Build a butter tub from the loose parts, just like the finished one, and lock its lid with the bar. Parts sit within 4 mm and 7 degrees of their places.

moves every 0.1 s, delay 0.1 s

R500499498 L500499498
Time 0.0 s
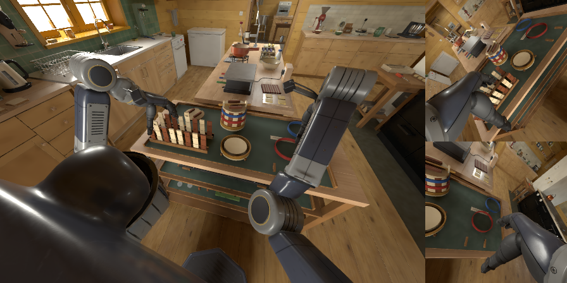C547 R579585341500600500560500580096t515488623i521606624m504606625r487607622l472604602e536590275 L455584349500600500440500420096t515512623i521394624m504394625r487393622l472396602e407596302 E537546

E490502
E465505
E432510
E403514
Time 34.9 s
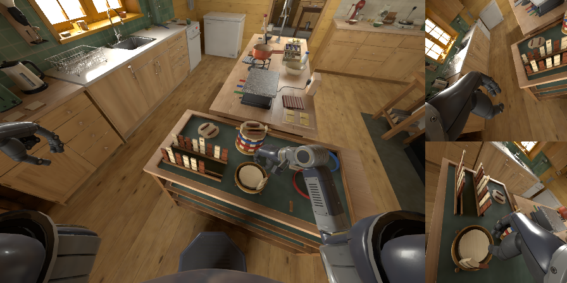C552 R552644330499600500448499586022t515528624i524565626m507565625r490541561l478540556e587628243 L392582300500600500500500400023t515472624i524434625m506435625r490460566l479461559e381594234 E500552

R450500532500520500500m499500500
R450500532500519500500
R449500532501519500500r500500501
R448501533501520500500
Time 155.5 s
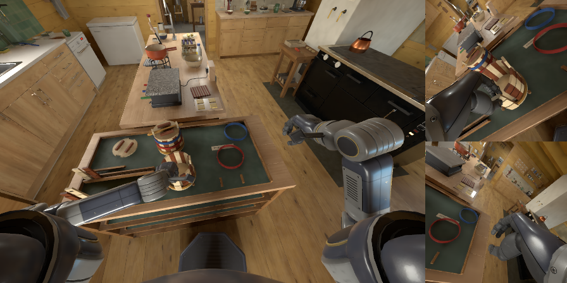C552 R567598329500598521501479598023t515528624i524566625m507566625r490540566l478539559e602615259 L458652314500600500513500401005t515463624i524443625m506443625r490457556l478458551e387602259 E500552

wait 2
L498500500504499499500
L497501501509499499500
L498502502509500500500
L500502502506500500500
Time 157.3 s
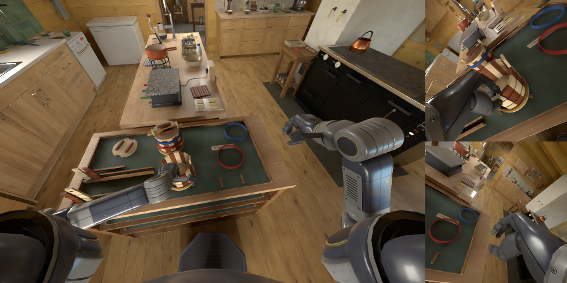C552 R567598329500598521501479598023t515528624i524566625m507566625r490540566l478539559e602615259 L458659318501600503518503402005t515463624i524443625m506443625r490457556l478458551e390606257 E500552

hold
L500500499500500500500
hold
hold
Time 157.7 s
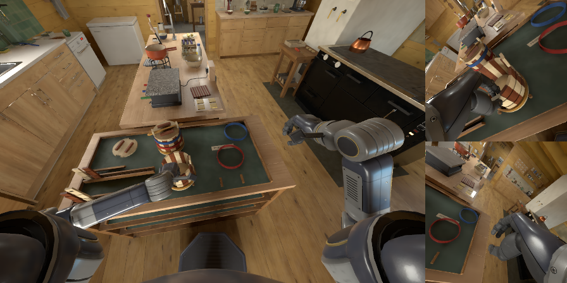C552 R567598329500598521501479598023t515528624i524566625m507566625r490540566l478539559e602615259 L458660318501600502519502402005t515463624i524443625m506443625r490457556l478458551e390606258 E500552

hold
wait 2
L499501498
hold
Lt502489497i499506498r500499500
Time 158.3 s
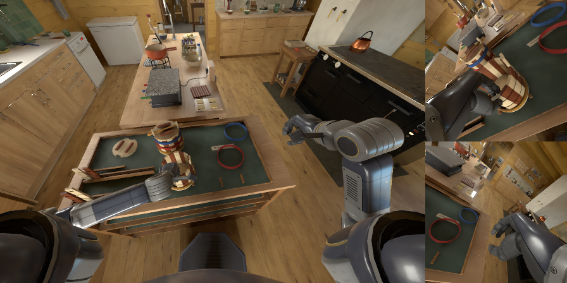C552 R567598329500598521501479598023t515528624i524566625m507566625r490540566l478539559e602615259 L458660318501600502519502402005t515463624i524443625m506443625r490457556l478458551e390606258 E500552

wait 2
Lt501494498i499503499m500503499
L499501499t499500500i499500500m500501500r500501500
Lt500502500i500498500m500498500
L499499499t500503500i500497500m500497500
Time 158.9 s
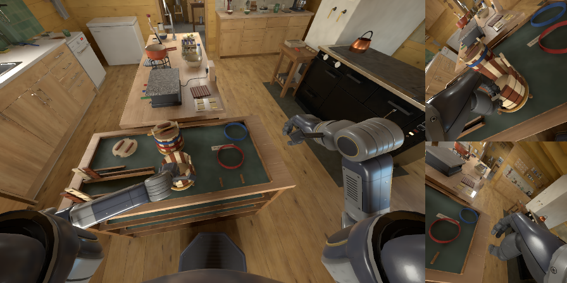C552 R567598329500598521501479598023t515528624i524566625m507566625r490540566l478539559e602615259 L457660318501600502519502402007t515464625i523442626m507443626r490457556l478458551e390606258 E500552

L500488499t500503500i500496500m500496500
L497477500t500507500i500493500m500493500r500501502l500501501e495492505
L481478501r500503503l501502505
L463485503r500501506l500501503
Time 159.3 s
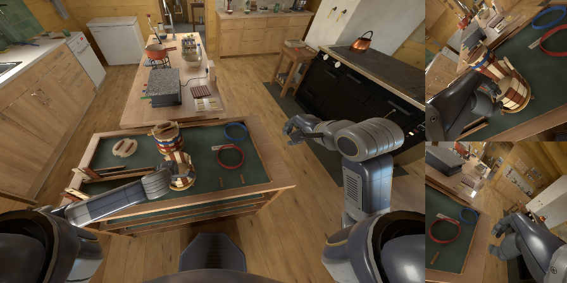C552 R567598329500598521501479598023t515528624i524566625m507566625r490540566l478539559e602615259 L456654318501600502519502402017t515469625i523437626m507437625r490459557l478459552e389605258 E500552

L449492505499500500500l501502504
L442497506499501500500r500500503l501502503
L440499506r500500502e481460465
L441500506r500500502l500500502e485459471
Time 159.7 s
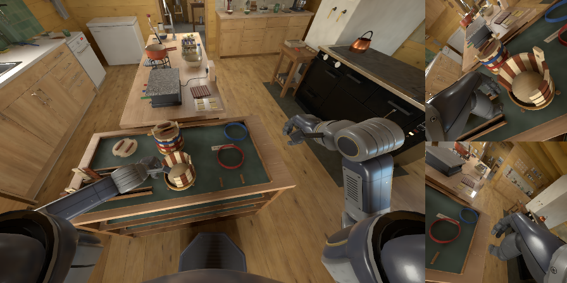C552 R567598329500598521501479598023t515528624i524566625m507566625r490540566l478539559e602615259 L434651321501600501518501402023t515472625i524434626m507434625r490460563l479461557e379591246 E500552

L442500506r500500502
L442499506r500500502l500500501
L442499506500500500500r500500502l500500502
L442500506499501500500e495459500
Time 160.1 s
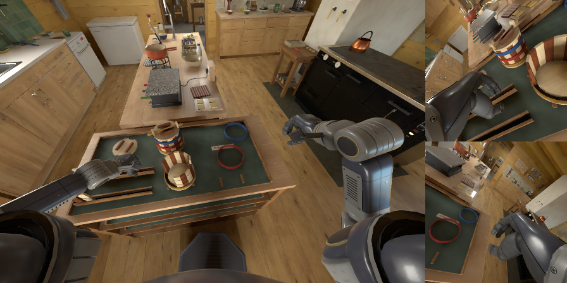C552 R567598329500598521501479598023t515528624i524566625m507566625r490540566l478539559e602615259 L408651324501600501518501402023t515472625i524434626m507434625r490460565l478461558e374574235 E500552

L442500506e497455509
L445499506e499456517
L459499504e501467518
L474499502l501500500e503476518
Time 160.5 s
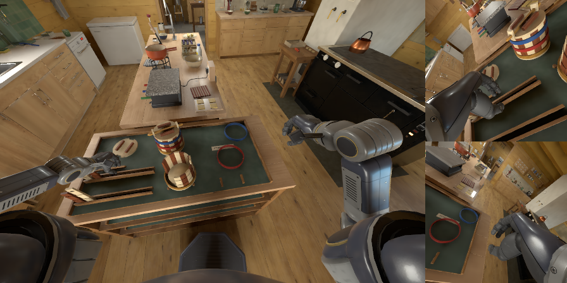C552 R568599329500598521501479598023t515528624i524566625m507566625r490540566l478539559e602615258 L384652327501600500517500401023t515472625i524434626m507434625r490460566l478461560e373556238 E500552

L482500501e504479519
L483499501e505479522
L482498502500500501500e504485518
L479499502e498508496
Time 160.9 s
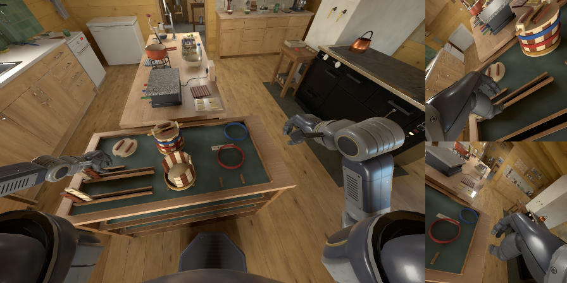C552 R567598329500598521501479598023t515528624i524566625m507566625r490540566l478539559e602615259 L375651328501600500517500401023t515472625i524434626m507434625r490460566l479461560e374545247 E500552

L468499503e492539472
L456500503e493552469
Re502500502 L448500503e498548483
L444500505e501543498
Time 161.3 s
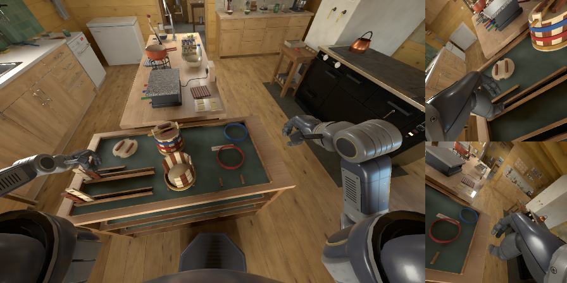C552 R568599329500598521501479598023t515528624i524566625m507566625r490540566l478539559e602616258 L359652330501600500518500402023t515472625i524434626m507434625r490460566l479461560e373558239 E500552

L454507505499501501500e502536510
L471518503e504529512
L487525501e504524512
L496523499e504519508
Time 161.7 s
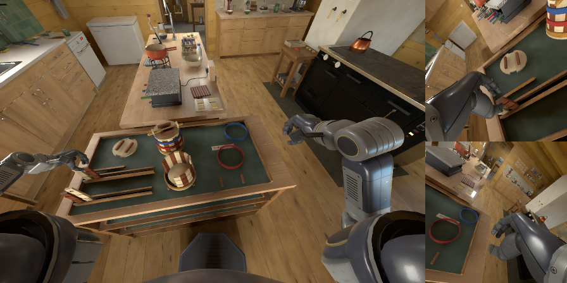C552 R568598329500598521500479598023t515528624i524566625m507566625r490540566l478539559e603614259 L342657331501600499517499401023t515472625i524434626m507434625r490460566l479461560e374573241 E500552

L500515498e503512504
Le501505502
L501500499
hold
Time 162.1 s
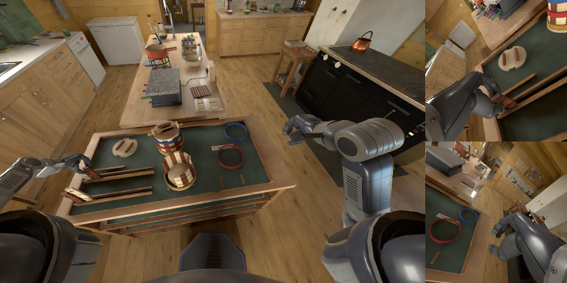C552 R568598329500598521501479598023t515528624i524566625m507566625r490540566l478539559e602615259 L341662332500600499517499401023t515472625i524434626m507434625r490460566l479461560e375579243 E500552

hold
hold
hold
L501498499
L501497499
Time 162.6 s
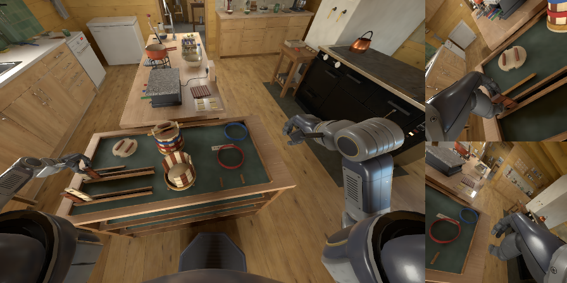C552 R568598329500598521501479598023t515528624i524566625m507566625r490540566l478539559e602615259 L342663331500600499517499401023t515472625i524434626m507434625r490460566l479461560e375579243 E500552

hold
hold
Lt500498500i500501500m500501500
Lt500494500i500506500m500505500
hold
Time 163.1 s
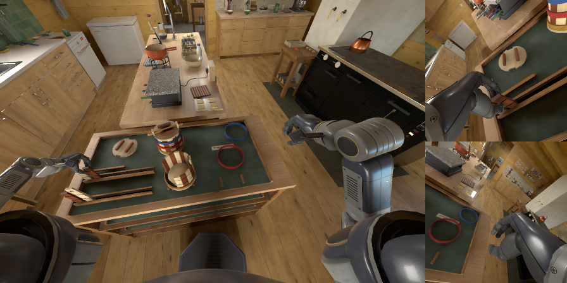C552 R567598329500598521501479598023t515528624i524566625m507566625r490540566l478539559e602615259 L342662331500600499517499401021t515471625i524435626m506435625r490460566l479461560e375579243 E500552

Lt500494500i500506500m500506500
Lt500495500i500506500m500506500
Lt500495500i500506500m500506500
Lt500494500i500506500m500506500
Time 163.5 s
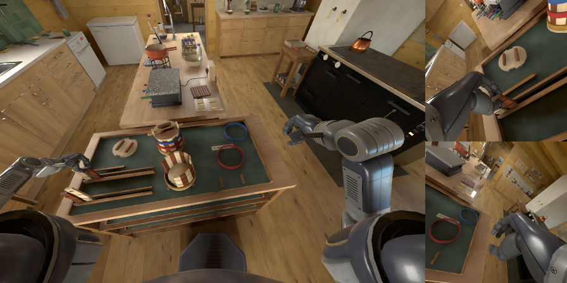C552 R567598329500598521501479598023t515528624i524566625m507566625r490540566l478539559e602615259 L342662331500600499517499401008t515464625i524442626m507442626r490460566l479461560e375579243 E500552

Lt500496499i500502499m500502499
Lt501491497i499503498m499503498r500500498l500499498
Lt501486494i499505497m499504496r500500497l500500497
Lm499505497l501500497
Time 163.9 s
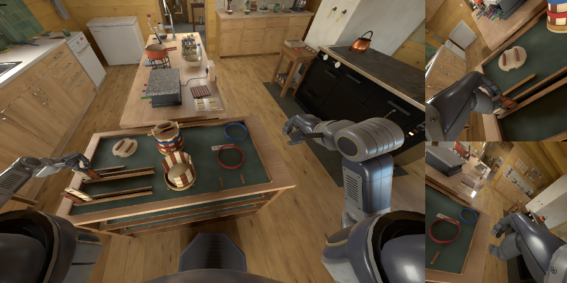C552 R567598329500598521501479598023t515528624i524566625m507566625r490540566l478539559e602615259 L342662331500600499517499401006t515464625i524443626m506443626r490460565l479461559e375578243 E500552

L501491500t501488496i499506498r500500497l501500497
L501479499r500500497
L505468498501501500500l500500498e495477493
L510463497500503500500r500500497l500500498
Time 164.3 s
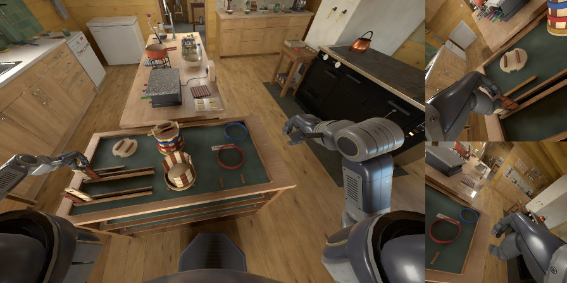C552 R568598329500598521501479598023t515528624i524566625m507566625r490540566l478539559e603615258 L342657331500600499516499401005t515463624i524443626m506443625r490460561l479461555e374576242 E500552

L526471495500504500500
L546486492500505500500i498507498r500499497l500499498e499474484
L558497490500506500500e499475489
L560499489500507500500e500474496
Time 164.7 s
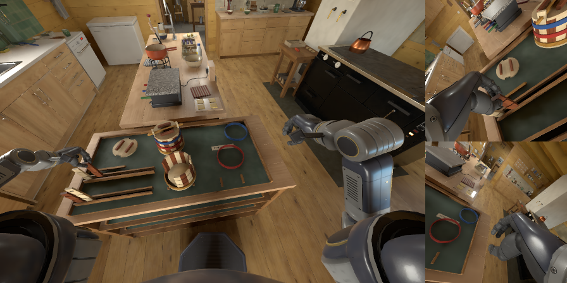C552 R568598329500598521501479598023t515528624i524566625m507566625r490540566l478539559e602615259 L356647329500600499510499400005t515463624i524443626m506443625r490459558l479460553e373564236 E500552

Re500500501 L561499489500507499500r500499498l500499498e501470503
L561499490500507499500e503462516
L556500491500506500500e505461525
L548498492500505500500r499499499l500499500e504477517
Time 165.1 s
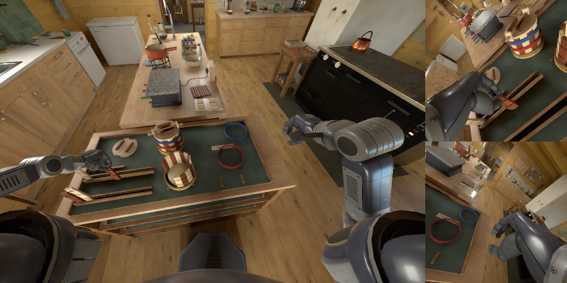C552 R567598329500598521500479598023t515528624i524566625m507566625r490540566l478539559e602614259 L381647325500600499500499400005t515463624i524444626m506443625r490458556l478459551e374550238 E500552

L544499492500504498500e498509494
L546500491500504499500e495532482
L552500489500505500500
L557499489500506500500
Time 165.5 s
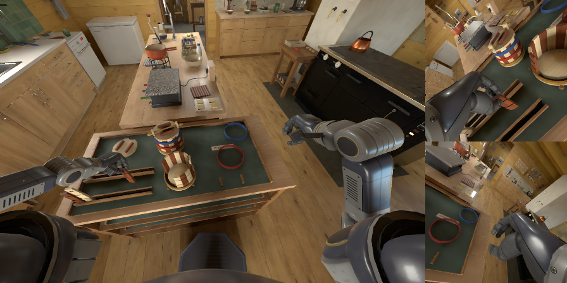C552 R567598329500598521501479598023t515528624i524566625m507566625r490540566l478539559e602615258 L402647322500600499493499400005t515463624i524444626m506443625r490458556l478458551e373550237 E500552

L559498491500507500500
L560499491500507500500
L561500491500506500500
L559500490500506500500
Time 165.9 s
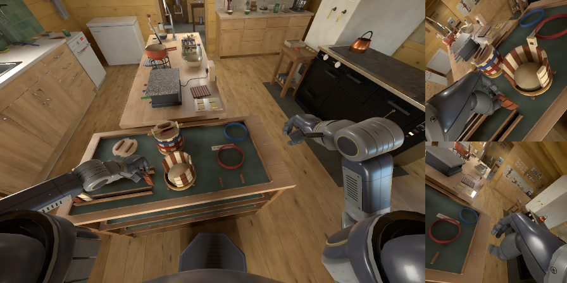C552 R567598329500598521501479598023t515528624i524566625m507566625r490540566l478539559e602615259 L427647318500600499483499401005t515463624i524444626m506443625r490458556l478458551e373568236 E500552

L557499489501506500500
L543505491500505500500
L523515494500504500500
L507516497
